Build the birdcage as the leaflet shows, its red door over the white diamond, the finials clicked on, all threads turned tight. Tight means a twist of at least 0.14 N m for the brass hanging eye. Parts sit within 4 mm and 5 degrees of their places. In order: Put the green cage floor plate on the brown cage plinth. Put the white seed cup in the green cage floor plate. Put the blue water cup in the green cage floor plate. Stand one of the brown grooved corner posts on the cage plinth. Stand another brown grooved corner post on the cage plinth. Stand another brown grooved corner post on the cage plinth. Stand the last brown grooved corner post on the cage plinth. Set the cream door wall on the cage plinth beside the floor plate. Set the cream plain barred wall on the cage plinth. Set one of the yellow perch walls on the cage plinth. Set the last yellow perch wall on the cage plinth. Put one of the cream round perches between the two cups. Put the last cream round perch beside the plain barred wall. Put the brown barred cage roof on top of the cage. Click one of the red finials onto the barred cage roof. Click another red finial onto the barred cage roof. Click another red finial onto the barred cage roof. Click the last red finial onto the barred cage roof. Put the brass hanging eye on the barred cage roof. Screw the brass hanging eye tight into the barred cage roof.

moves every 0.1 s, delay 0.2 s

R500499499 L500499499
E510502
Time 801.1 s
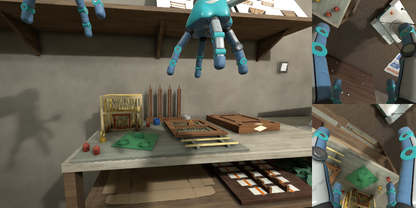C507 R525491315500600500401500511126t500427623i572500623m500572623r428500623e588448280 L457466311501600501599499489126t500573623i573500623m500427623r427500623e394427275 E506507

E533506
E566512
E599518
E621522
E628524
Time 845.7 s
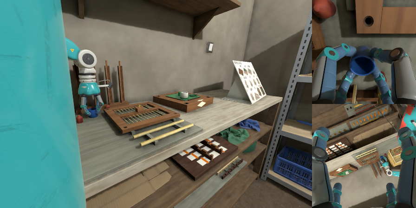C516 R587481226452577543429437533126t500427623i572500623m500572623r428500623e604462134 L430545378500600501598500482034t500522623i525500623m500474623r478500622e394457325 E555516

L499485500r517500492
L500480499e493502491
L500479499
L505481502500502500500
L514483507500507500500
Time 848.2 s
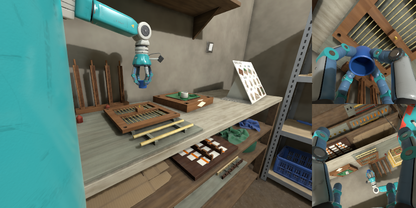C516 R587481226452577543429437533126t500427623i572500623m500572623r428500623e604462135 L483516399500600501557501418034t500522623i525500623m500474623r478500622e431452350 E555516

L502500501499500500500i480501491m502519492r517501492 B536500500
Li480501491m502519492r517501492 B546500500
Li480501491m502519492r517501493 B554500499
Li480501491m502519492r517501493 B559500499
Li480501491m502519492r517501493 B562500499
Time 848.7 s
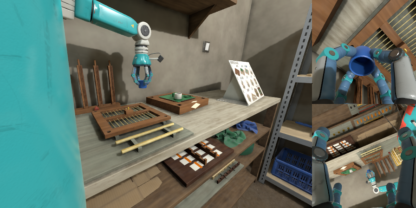C516 R587481226452577543429437533126t500427623i572500623m500572623r428500623e607462136 L483516399500600501557501418034t500522623i525500623m500474623r478500622e433452352 E555516

Li480501491m502519492r517501492 B561500499
Li480501491m502519492r517501492 B556500499
L498498499i480501491m502519492r517501492 B549500499
Li480501491m502519492r517501492 B539500500
Li480501491m502519492r517501492 B527500500
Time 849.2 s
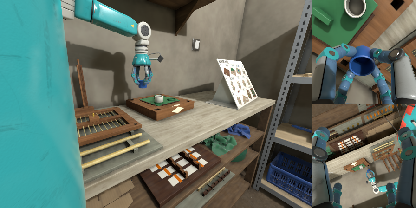C516 R587481226452577542430437533126t500427623i572500623m500572623r428500623e605462136 L483516399500600501557501418034t500522623i525500623m500474623r478500623e432452351 E555516

Li480501491m502519492r517501493 B514500500
Li480501491m502519492r517501493
Li480501491m502519492r517501493
Li480501491m502519492r517501492
Li480501491m502519492r517501492
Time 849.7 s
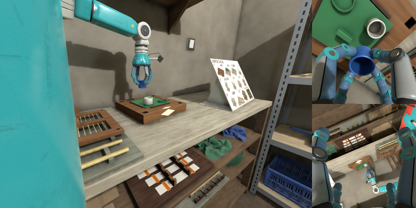C516 R587481226452577543429437533126t500427623i572500623m500572623r428500623e604462135 L483516399500600501557501418034t500522623i525500623m500474623r478500623e430452350 E555516

Li480501491m502519492r517501492
Li480501491m502519492r517501492
Li480501491m503519492r517501492
Li480501491m503519492r517501492
Lt500487495i480501491m503519492r517501492
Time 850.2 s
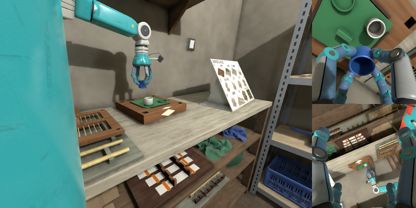C516 R587481226452577543429437533126t500427623i572500623m500572623r428500623e604462135 L483516399500600501557501418034t500522623i525500623m500474623r478500623e430452350 E555516

Li480501491m503519492r517501492
L507501500i480501491m503519492r517501492
L519504500i480501490m503519492r517501492
L530509502i480501490m503519492r517501492
L536514505i480501491m503519492r517501492
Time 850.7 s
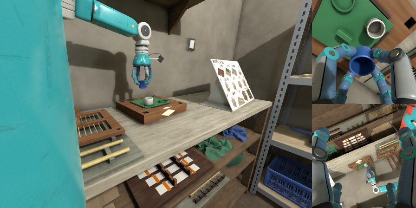C516 R587481226452577543429437533126t500427623i572500623m500572623r428500623e604462135 L484516399500600501557501418034t500522623i525500623m500474623r478500623e431452350 E555516

L536518508i480501491m503519492r517502492
L533522510i480501491m503519492r517502492
L526521510i480502491m503519492r517502492
L518518508501500499500i480502491m503519492r517502492
L510510505i480502491m503519492r517502492
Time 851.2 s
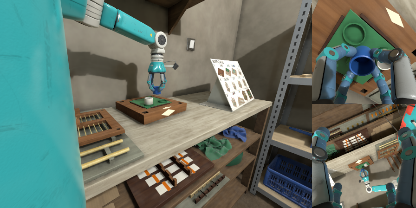C516 R587481226452577543429437533126t500427623i572500623m500572623r428500623e604462134 L504527403500600500557500418034t500522623i525500622m500474623r478500623e453458355 E555516

Li480502491m503519492r517502492
Li480502491m503519492r517502492
Li480502491m503519492r517502492
L499499500i480502491m503519492r517502492
L499500500i480502491m503519492r517502492
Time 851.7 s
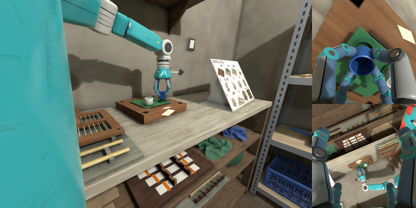C516 R587481226452577543429437533126t500427623i572500623m500572623r428500623e604462134 L508531404501600501557501418034t500522623i525500622m500474623r478500623e456460356 E555516

L500502499499500500500i480502491m503519492r517502492
L500504499i480502491m503519492r517502492
L500505499i480502491m503519492r516502492
L499505500i480502491m503519492r516502492
L499507500i480502491m503519492r516502492
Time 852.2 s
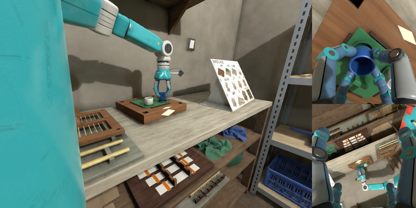C516 R587481226452577543429437533126t500427623i572500623m500572623r428500623e604462134 L508533404501600500557500418034t500522623i525500622m500474623r478500623e457461356 E555516

L499505499i480502490m503519492r516502492
Li480502490m503519492r516502492
Lt501487494i480502491m503519492r516502493
L499499500i480502491m503519492r516502493
Lt500488494i482502492m503517493r515502493
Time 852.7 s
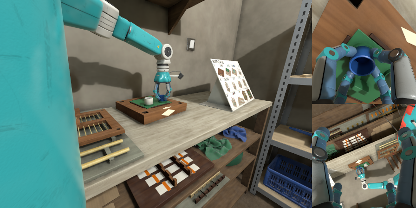C516 R587481226452577543429437533126t500427623i572500623m500572623r428500623e604462134 L508535404501600500557500418034t500522623i525500622m500474622r478500622e457462356 E555516

Lt500495498i492501497m501508498r507501498
Lt500501500i501500500m500499500r499500500
Lt500502500i501500500m500498500r498500500
Lt500503500i502500500m500497500r497500500
Lt500504500i503500500m500497500r496500500
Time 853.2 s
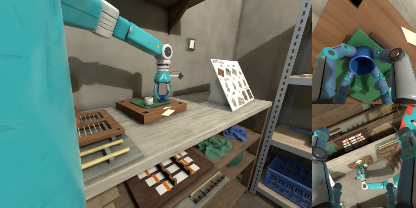C516 R587481226452577543429437533126t500427623i572500623m500572623r428500623e604462134 L508535404501600500557500418035t500523623i526500622m500474623r477500623e457462356 E555516

Lt500509500i508500500m500493500r492500500
Lt500507500i506500500m500495500
Li502500500m500498500
hold
hold
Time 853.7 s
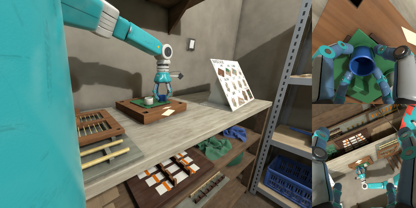C516 R587481226452577543429437533126t500427623i572500623m500572623r428500623e604462134 L508536404501600500557500418051t500532623i533500623m500467623r469500623e457462356 E555516

L499489500
L497476499
L484472498i500500501
L466474497500500501500e470482495
L455477497501500502500
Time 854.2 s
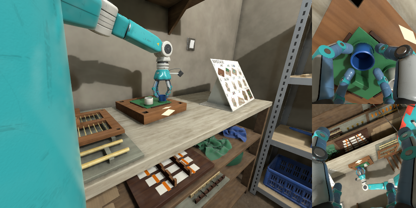C516 R587481226452577543430437533126t500427623i572500623m500572623r428500623e604462134 L508531404501600500557500418051t500532623i532500623m500467623r468500623e456460356 E555516

L452478495502500502500
L452479493503500502500
L452479492504500502500
L454480490504500503500
L455481489504500503500
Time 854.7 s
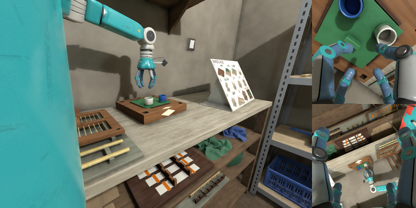C516 R587481226452577543430437533126t500427623i572500623m500572623r428500623e604462134 L482518402498600505557505418051t500532623i532500624m500467623r468500623e429452349 E555516

L461484491503500503500
L469488493502500502500
L482492495501500501500
hold
hold
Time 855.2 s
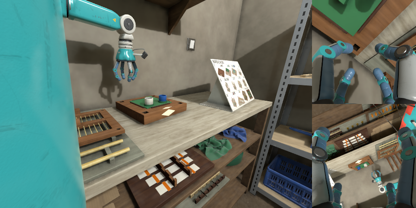C516 R587481226452577543429437533126t500427623i572500623m500572623r428500623e604462135 L462510398493599511556513418051t500532623i532500624m500467623r468500623e413453341 E555516

hold
hold
B498500500
B488500500
B473500500
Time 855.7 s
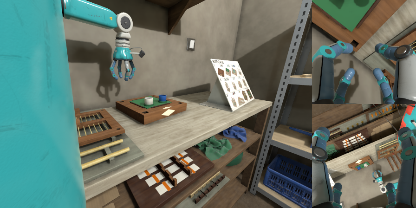C516 R587481226452577543429437533126t500427623i572500623m500572623r428500623e604462134 L461509397493599511556513418051t500532623i532500624m500467623r468500623e413453341 E555516

B462500500
B458500500
B463500500
B475500500
hold
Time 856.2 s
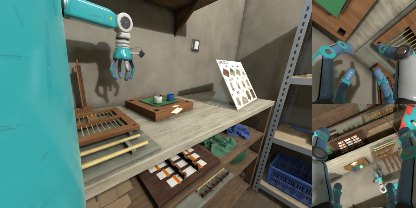C515 R587480225452577543429438533126t500427623i572500623m500572623r428500623e603462134 L461509397493599511556513418051t500532623i532500624m500467623r468500623e412453341 E555516

hold
hold
hold
hold
hold
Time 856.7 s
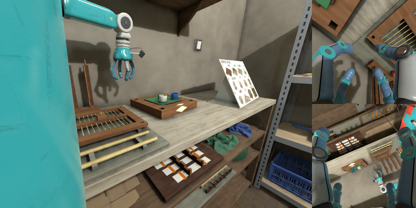C516 R587481226452577543430437533126t500427623i572500623m500572623r428500623e604462134 L461509397493599511556513418051t500532623i532500624m500467623r468500623e413453341 E555516

hold
hold
hold
L487493498501500501500t500495500i494500500m500506501r506500501
L473487496502500502500m500510501r509500501
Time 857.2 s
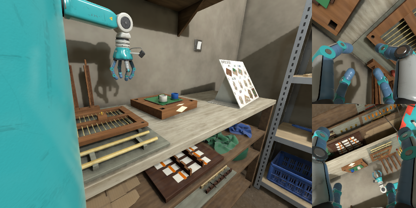C516 R587481226452577543429437533126t500427623i572500623m500572623r428500623e604462134 L461509397493599511556513418051t500532623i532500624m500467623r468500623e413453341 E555516

L462481495504500502500t500495500i494500500m500505500r505500500
L456478494504500502500t500495500i494500500m500506500r506500500
L454476494504500503500t500499500i497500499m500503499r503500499
L454476495504500503500t500495498i492500497m500509497r509500497
L454476498503500503500t500497500i498500500m500501500r501500500e481508481
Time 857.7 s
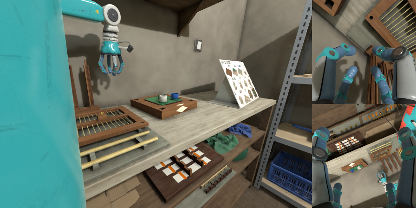C516 R587481226452577543429437533126t500427623i572500623m500572623r428500623e604462135 L444501395490598516556519419037t500526623i525500624m500475624r475500623e400455332 E555516

L457476500502500502500t500495499i493500498m500507498r506500498
L465479502t500491497i488500495m500512495r512500495
L474484503t500501501i502500501m500498501r498500501
L486491502
Lt500505502
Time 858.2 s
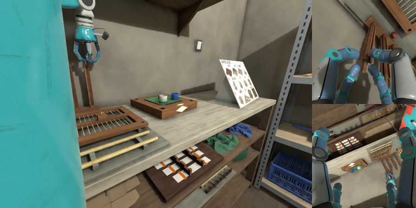C516 R587480226452577543429437533126t500427623i572500623m500572623r428500623e604462135 L422489395487597520555524420019t500518621i515500620m500486620r486500620e393457324 E555516

hold
L500499500
L500500500
L501507501
L502514501500499500500
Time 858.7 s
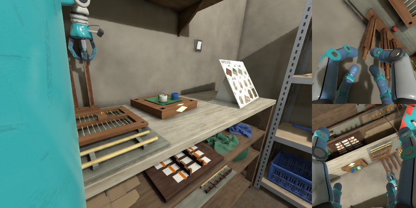C516 R587481226452577543429437533126t500427623i572500623m500572623r428500623e604462135 L419488396486597520555524420031t500523623i522500623m500478623r478500623e393457324 E555516

L501517501
L500517500
L500517499e498506500
L500515499e498504499
L499509500e499501499
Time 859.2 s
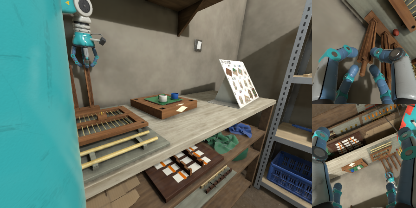C516 R587481226452577543429437533126t500427623i572500623m500572623r428500623e604462135 L420496396486597520556525421031t500523623i522500623m500478623r478500623e393457324 E555516

hold
hold
hold
Lt500495500i495500500m500505500r505500500
hold
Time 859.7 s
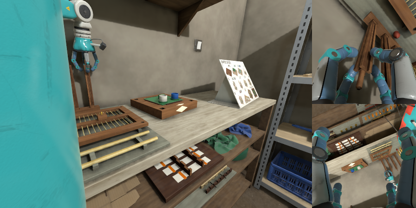C516 R587481226452577543429437533126t500427623i572500623m500572623r428500623e604462135 L420500396486597520556525421031t500523623i522500623m500478623r478500623e392458323 E555516

Lt500495500i495500500m500506500r505500500
Lt500495500i494500500m500506500r506500500
Lt500495500i494500500m500506500r505500500
Lt500495500i494500500m500506500r506500500
Lt500500499i494500500m500501500r506500500
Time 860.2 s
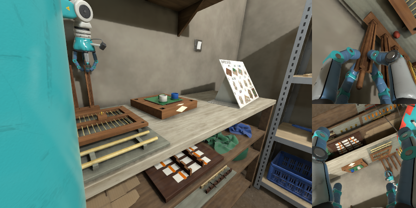C516 R587481226452577543429437533126t500427623i572500623m500572623r428500623e604462135 L420500396486597520556525421017t500515623i515500624m500485624r485500624e392458323 E555516

Lt500496498i493500497m500508496r507500497
Lt500490494i485500491m500516490r515500491
Lt500484492i478500485m500524485r522500485
L500494500t500485491i477500485m500523485r523500485
L500485500t500486492i478500486r522500486
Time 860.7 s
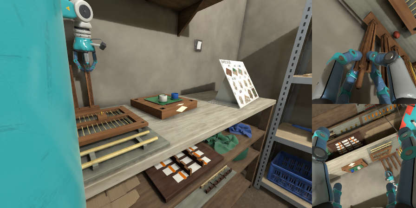C516 R587481226452577543429437533126t500427623i572500623m500572623r428500623e604462134 L420500396486597520556524421012t500513622i513500623m500487623r487500623e392458323 E555516

L500479499i479500486r521500486
L499478499m500522486
L506482501500500501500
L519487504
L532490510500501501500
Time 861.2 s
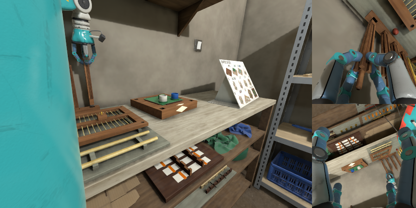C516 R587480226452577543429437533126t500427623i572500623m500572623r428500623e604462135 L421491396486597520556525421011t500512622i512500623m500488623r488500623e394457325 E555516

L540492517
L544493522500499500500
L545495525500498500500
L546496526501497500500
L547496526501496500500
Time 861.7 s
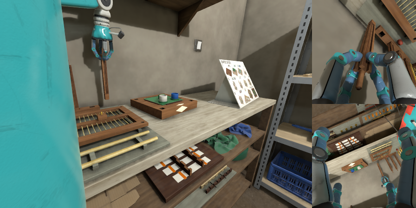C516 R587481226452577543429437533126t500427623i572500623m500572623r428500623e604462134 L440487404485597520556525421011t500512622i512500623m500488623r488500623e405453335 E555516

L546498525501497500500e548493523
L544501523501497500500
L537502521
L528505518500498500500
L517504512
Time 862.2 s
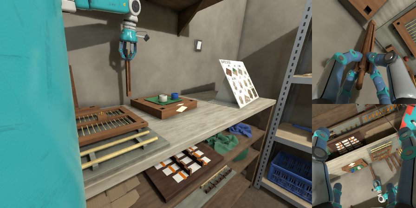C516 R587481226452577543429437533126t500427623i572500623m500572623r428500623e604462134 L467488419484597519560525424011t500512622i512500623m500488623r488500623e435449350 E555516

hold
L500498500
hold
hold
hold
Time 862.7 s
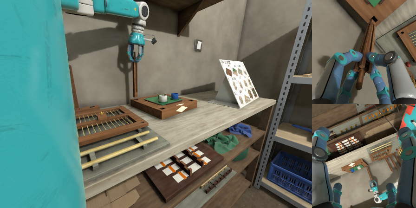C516 R587481226452577543429437533126t500427623i572500623m500572623r428500623e604462134 L472489422483597519561525425011t500512622i512500623m500488623r488500623e442450352 E555516

hold
L498498499
hold
hold
hold
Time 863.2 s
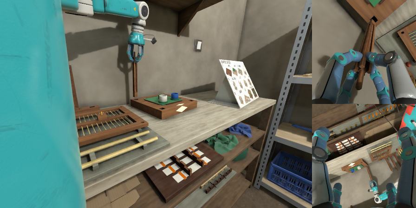C516 R587481226452577543429437533126t500427623i572500623m500572623r428500623e604462134 L471489422483597519561525425011t500512622i512500623m500488623r488500623e442450352 E555516

L499499500499499499500
L498499500499499498500
L498499499499499497500
L498500499498499498500
L498502499
L499506499500500499500
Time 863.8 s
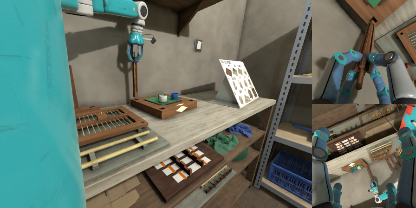C516 R587481226452577543429437533126t500427623i572500623m500572623r428500623e604462134 L471489422486598517563522426011t500512622i512500623m500488623r488500623e442450352 E555516

L499508500500500499500
L499508500
L500510499
L499513499
L499514499
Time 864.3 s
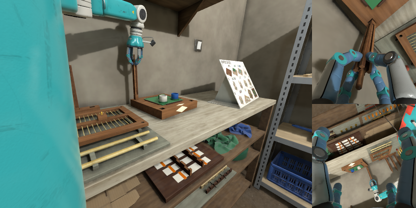C516 R587481226452577543429437533126t500427623i572500623m500572623r428500623e604462134 L471494422487598516563521426011t500512622i512500623m500488623r488500623e440452352 E555516

L499512500
L499507500
hold
L499499499
Lt500487493i479500486m500521487r521500486
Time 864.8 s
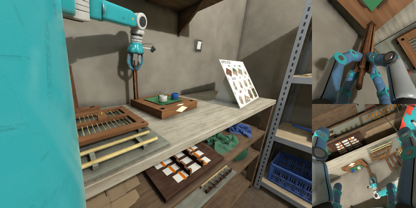C516 R587481226452577543429437533126t500427623i572500623m500572623r428500623e604462134 L471500422487598516563521425011t500512622i512500623m500488623r488500623e439453352 E555516

Lt500490495i483500490m500516491r517500490
Lt500497498i494500497m500506497r506500497
Lt500501500i501500500m500499500r499500500
Lt500502500i502500500m500498500r498500500
Lt500503500i503500500m500497500r497500500
Lt500504500i503500500m500497500r497500500
Lt500508500i508500500m500492500r492500500
Lt500506501m500493500
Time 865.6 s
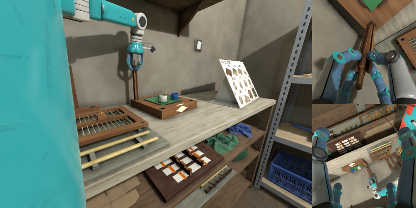C516 R587481226452577543429437533126t500427623i572500623m500572623r428500623e604462134 L471500422487598516563521425018t500516622i516500623m500484623r484500623e439453352 E555516

Lm500495500
hold
L500497500i501500500r499500500
L500487500
L499477499
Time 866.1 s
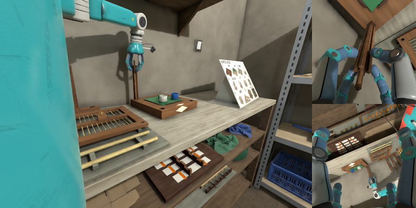C516 R587481226452577543429437533126t500427623i572500623m500572623r428500623e604462134 L471500422487598516563521425031t500523623i523500623m500478623r477500623e439453352 E555516

L499474499
L499475499
L499475496
L496476492
L483483487501501501500
